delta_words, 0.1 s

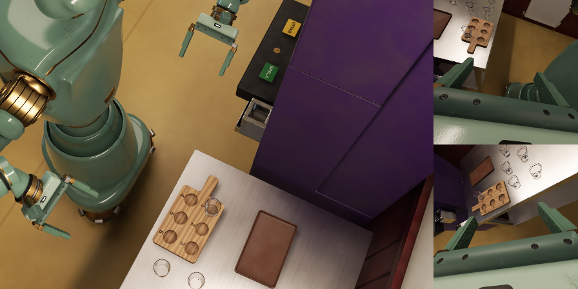R -245 1233 349, 71 67 -19, -52 33 -79, 110. L 47 1215 778, -38 57 -73, -90 -7 42, 110. Camera 1495, 7 91 40, 100 -7 0

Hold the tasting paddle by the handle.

R right 34 down 22 away 4 tipnear 2 ccw 5 tipright 1 close 9 L down 23 near 34 cw 1 tipright 1 close 11
